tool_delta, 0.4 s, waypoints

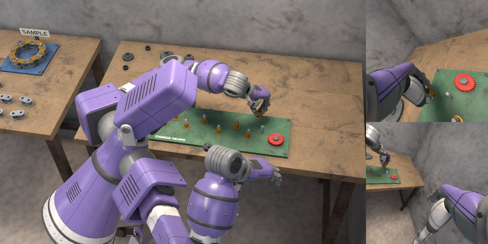R 125 1083 735, 0 100 0, 88 0 47, 96, tips 15 -12 123, 21 106 124, 4 106 125, -13 107 122. L 204 1298 1212, 0 100 0, -83 0 -56, 10, tips 16 -33 124, 23 -59 125, 6 -59 125, -11 -43 56. Base. Camera 1390, -5 74 67, 100 6 0

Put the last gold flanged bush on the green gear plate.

R500500500500500500500 L538516509500500500490t501489497i499507498m500505498r500500500 B500500500
